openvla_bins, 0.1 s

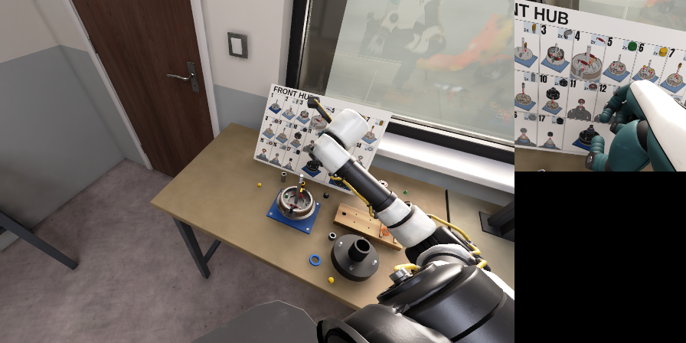R 193 -83 724, -34 40 85, 66 -55 52, 9, tips 17 30 106, 18 64 107, 7 43 74, -10 40 66, -22 39 60. Base. Head -27 46. Camera 653, 0 -68 -73

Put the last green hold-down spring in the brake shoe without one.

128 128 128 128 128 128 24 128 128 128 128 128 128 128 128 128 128 128 128 128 128 128 130 130 116 128 128
